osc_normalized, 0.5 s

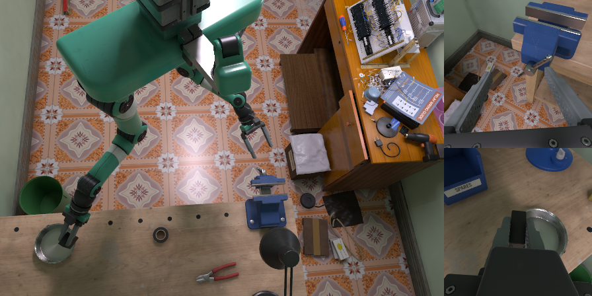R 139 -569 1038, 28 -73 -62, -93 -36 -1, 21. L 287 243 1017, 82 -1 -57, -1 -100 0, 80. Base. Camera 497 -325 2393, -21 29 -93, 61 79 11

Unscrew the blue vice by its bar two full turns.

[-0.168, -0.225, -0.067, -0.002, -0.008, -0.130, 1.00, 0.000, 0.000, 0.000, 0.000, 0.000, 0.000, -0.99, 0.000, 0.000, 0.000]
